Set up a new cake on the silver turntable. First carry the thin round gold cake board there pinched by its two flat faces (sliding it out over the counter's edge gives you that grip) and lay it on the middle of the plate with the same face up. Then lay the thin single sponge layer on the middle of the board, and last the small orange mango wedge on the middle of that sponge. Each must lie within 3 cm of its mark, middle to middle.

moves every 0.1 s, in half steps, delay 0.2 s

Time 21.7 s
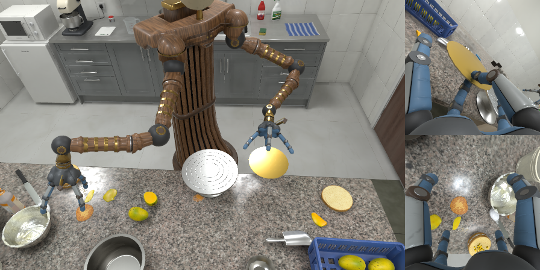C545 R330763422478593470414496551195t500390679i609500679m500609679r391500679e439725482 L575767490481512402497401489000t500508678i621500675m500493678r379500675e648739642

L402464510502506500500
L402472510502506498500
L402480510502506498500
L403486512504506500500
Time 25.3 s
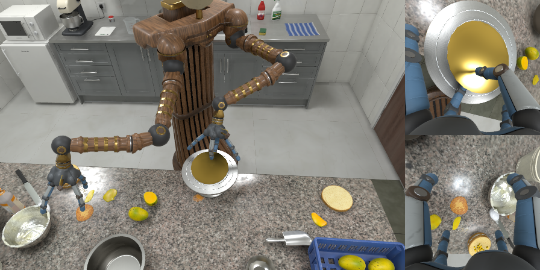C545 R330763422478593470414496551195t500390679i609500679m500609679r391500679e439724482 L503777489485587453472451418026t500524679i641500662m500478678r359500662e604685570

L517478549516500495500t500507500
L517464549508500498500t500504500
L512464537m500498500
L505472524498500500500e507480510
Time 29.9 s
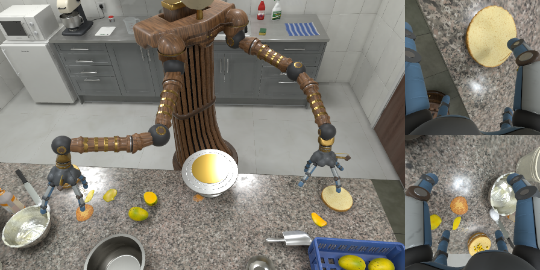C545 R330763422478593470414496551195t500390679i609500679m500609679r391500679e439724482 L650805464503594465542467416195t500610678i646500658m500390679r354500658e628712590

L498496504
hold
L498500504
L500510504
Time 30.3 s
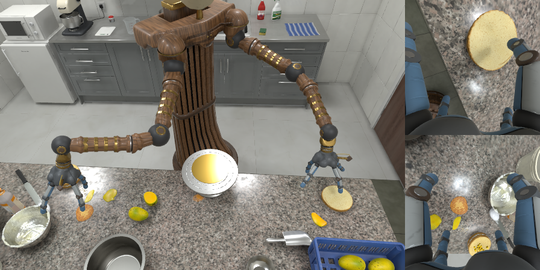C545 R330763422478593470414496551195t500390679i609500679m500609679r391500679e439724482 L651806464503593464543466416195t500610678i646500658m500390679r354500658e626714589

L500524504
L500542504
L502550506
L500542508
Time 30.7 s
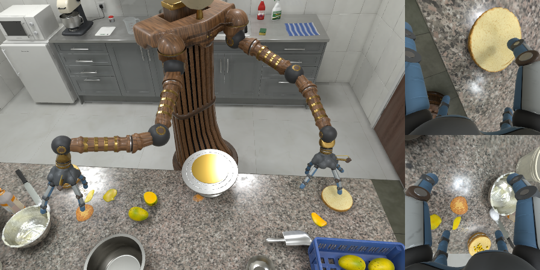C545 R330763422478593470414496551195t500390679i609500679m500609679r391500679e439724482 L651810464503593464543466416195t500610678i646500658m500390679r354500658e625716588

L501526512e488514493
L502512528
L505502548t500498501
L506498562
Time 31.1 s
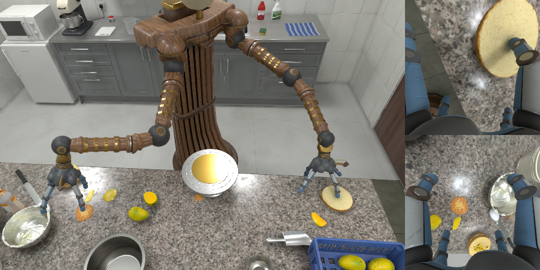C545 R330764422478593470414496551195t500390679i609500679m500609679r391500679e439725482 L652819465504593464543466416195t500612678i646500658m500390679r354500658e623721587

L506498568t500496502
L504498568t500496502e541488552
L504498566t500496502e537486548
L506498564t500495502e531490548
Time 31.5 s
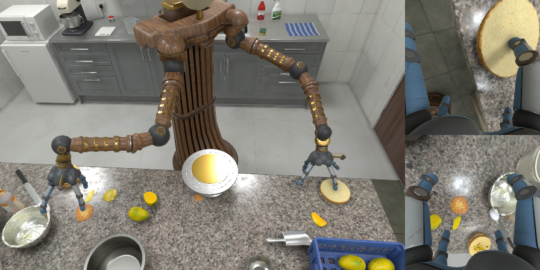C545 R330763422478593470414496551195t500390679i609500679m500609679r391500679e439725482 L653819478504593463543465417195t500612678i646500658m500390679r354500658e635718600

L506498562e527494546
L507488552498502500500e525490543
L508484538494504498500t500496500m500503500
L511486515486506497500t500496499m500505500
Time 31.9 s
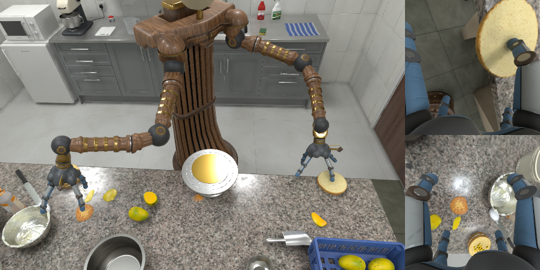C545 R330763422478593470414496551195t500390679i609500679m500609679r391500679e438724482 L654818491505593463543465417195t500609679i646500658m500390679r354500658e645714614

L512496499478508495500t500495499m500507500
L516504493474510494500t500491500m500510500
L518508493472510494500t500490500m500511500
L517508491472510494500t500492500m500511500
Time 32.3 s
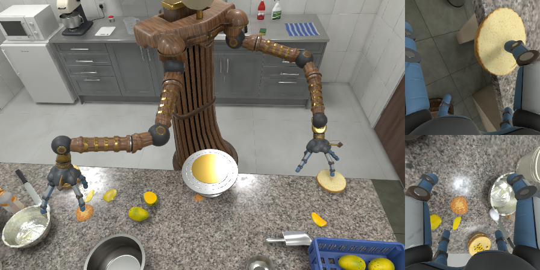C545 R330763422478593470414496551195t500390679i609500679m500609679r391500679e438725482 L657816493505587451537453420186t500603679i646500658m500397679r354500658e649714624

L513506491469510492500t500495500m500511500e502538528
L513504491469510492500t500495500m500511500e500538526
L513502491469510492500t500494500m500511500e495544524
L513500491470510494500t500493500m500511500e495530514
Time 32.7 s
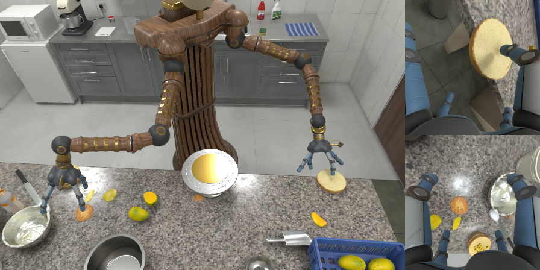C545 R330763422478593470414496551195t500390679i609500679m500609679r391500679e438725482 L660818490505574433527434430161t500592679i646500658m500411679r354500658e651722632

L513500491472510494500t500492500m500511500e498504494
L513500491471508492500t500492500m500511500e497498486
L509498491471508492500t500492500m500511500e495506484
L508498494472510494500t500492500m500512500e489518489
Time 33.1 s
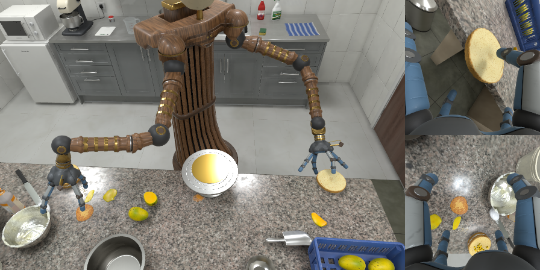C545 R330763422478593470414496551195t500390679i609500679m500609679r391500679e438725482 L664818486503557418518419444139t500583679i646500658m500425679r354500658e651727636

L514496493469510492500t500492500m500512500e485530489
L508496496473510492500t500492500m500512500e483538491
L506496496476508493500t500491500m500513500e482546493
L506496498474508494500t500489500m500513500
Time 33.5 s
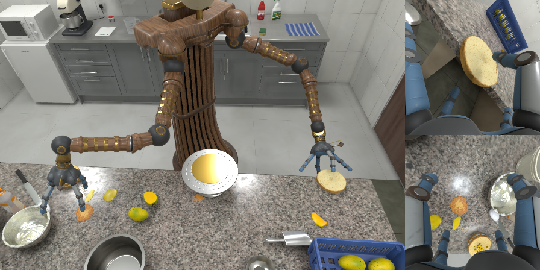C545 R330763422478593470414496551195t500390679i609500679m500609679r391500679e438725482 L666817484499540408510409461114t500573679i646500658m500439679r354500658e649730635

L506494498474508494500t500488500m500513500
L506492500476508493500t500487500m500513500
L504494500478508495500t500487499m500513499
L504494502482506495500t500487499m500513499
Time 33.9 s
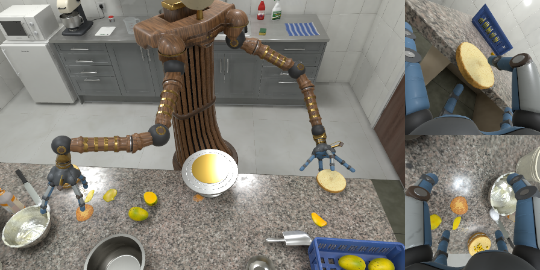C545 R330763422478593470414496551195t500390679i609500679m500609679r391500679e438725482 L667815482494522403503402478085t500559679i646500658m500454679r354500658e645739634

L500496502488504497500t500487500m500512500
Lt500488500m500505500
Lt500488500m500505500
L500496504t500488500
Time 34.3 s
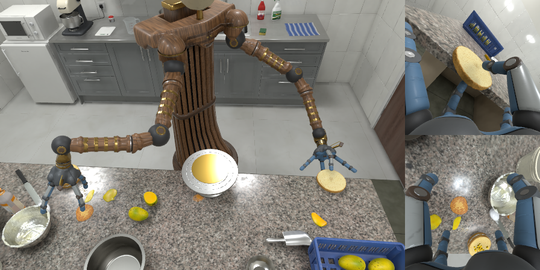C545 R330763422478593470414496551195t500390679i609500679m500609679r391500679e438725482 L667814482490511401499401489054t500542679i646500658m500469679r354500658e642745631

Lt500497498m500508497
Lt500488494i497500503m500521490r503500503
L500498502t500498500i500500499m500501500r500500499
L500498500t500492498i498500502m500507497r502500502
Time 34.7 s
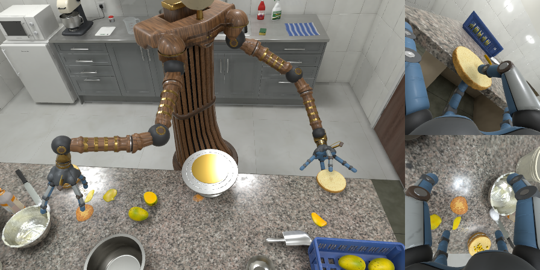C545 R330763422478593470414496551195t500390679i609500679m500609679r391500679e438725482 L667814482491511401499401489037t500531678i646500658m500475677r354500658e642745631

L498498498t500490496i494500505m500511494r506500505
L498498498t500502502i501500499m500492503r499500499
L498498498m500487506
Lt500509505m500483507
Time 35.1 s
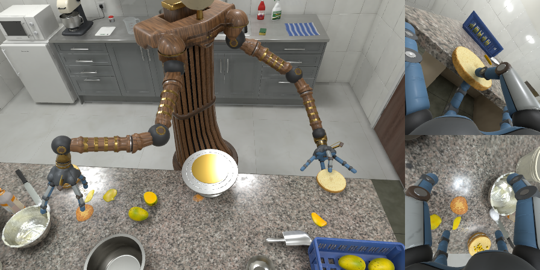C545 R330763422478593470414496551195t500390679i609500679m500609679r391500679e438725482 L667814481491511401499401489013t500520674i642500661m500487672r358500661e641745630

Lt500503502m500493503
Lt500498500i501500499m500502500r499500499
Lt500491500m500510500
Lt500487500m500513500
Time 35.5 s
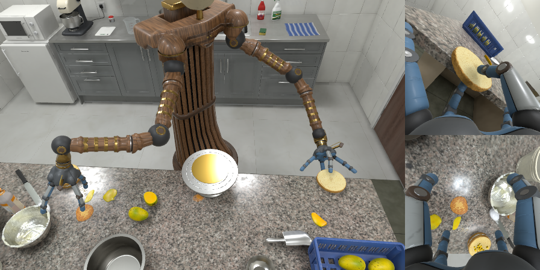C545 R330763422478593470414496551195t500390679i609500679m500609679r391500679e438725482 L667814481491511401499401489038t500529679i645500658m500471679r355500658e641745630

Lt500498499m500503499
L500498502t500495498i495500504m500507497r505500504
Lt500498499i501500500m500502499r499500500
Lt500495499i499500502m500506498r501500502
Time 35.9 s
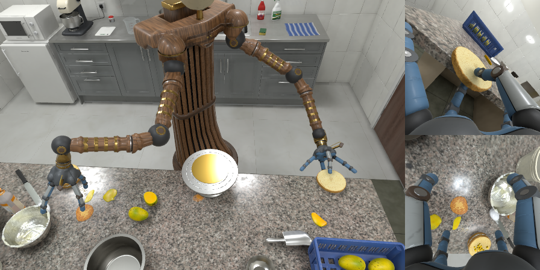C545 R330763422478593470414496551195t500390679i609500679m500609679r391500679e438725482 L667814481491511401499401489019t500520679i646500658m500481679r354500658e641745630

Li495500504m500505498r505500504
Lt500497499i492500506r508500506
L498490504
L498478502
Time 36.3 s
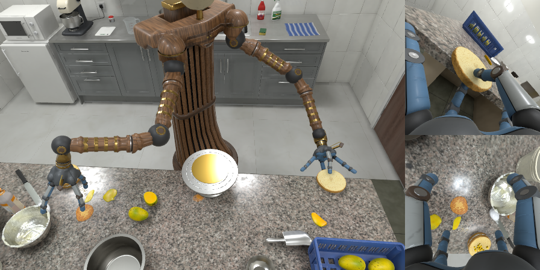C545 R330763422478593470414496551195t500390679i609500679m500609679r391500679e438725482 L667814481491511401499401489012t500517678i640500663m500485677r360500663e641745630

L498460500498500500500i503500497r497500497
L494444500e517474511
L486430497496500500500e521466515
L479420491i505500496r495500496e519470515
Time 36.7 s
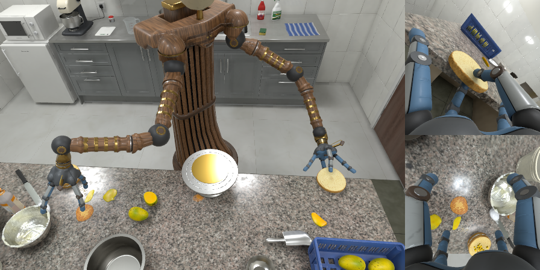C545 R330763422478593470414496551195t500390679i609500679m500609679r391500679e438725482 L667808480491510401499401490011t500516678i632500669m500485677r368500669e643743632

L471422490496502500500e513478519
L461426490496502500500e507496522
L443438491496504500500e497520524
L432448494e489538525
